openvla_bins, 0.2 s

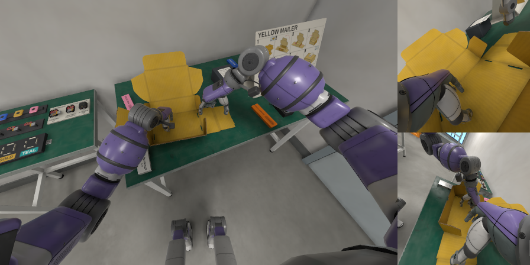R 57 -81 523, 7 52 85, -100 -1 9, 57, tips 15 -2 124, 15 96 125, 6 44 74, -10 40 66. L -139 -36 629, 1 51 86, -12 85 -51, 29, tips 16 -22 122, 15 -85 126, 6 -45 62, -11 -43 56. Base. Head -4 59. Camera 1317, 0 -52 -86

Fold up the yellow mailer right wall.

128 128 128 128 128 128 153 128 128 128 128 128 128 128 128 128 128 128 128 128 128 128 128 128 128 35 128 128 128 128 128 128 128 128 128 128 128 128 128 128 128 128 128
